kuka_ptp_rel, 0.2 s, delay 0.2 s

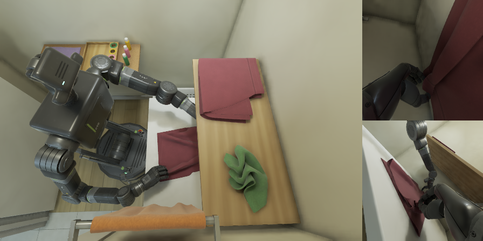R joints -2 24 2 123 76 -50 -64, 438 -150 36, 57 37 -73, 32 72 62, 0, tips 19 51 120, 21 61 126, 4 52 124, -13 51 122, -28 52 109. L joints 80 2 -70 28 45 -34 -29, 799 99 32, 50 41 -76, -63 78 0, 36, tips 15 -21 124, 21 -72 125, 4 -72 125, -12 -72 122, -28 -75 109. Torso joints 208. Base. Camera 529 -230 987, -7 38 -92, 97 23 3

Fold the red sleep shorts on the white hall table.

L: PTP_REL {A1 -1.14, A2 -0.99, A3 5.94, A4 -0.61, A5 -4.12, A6 -0.91, A7 -2.15}
L: GRIP(35.1)
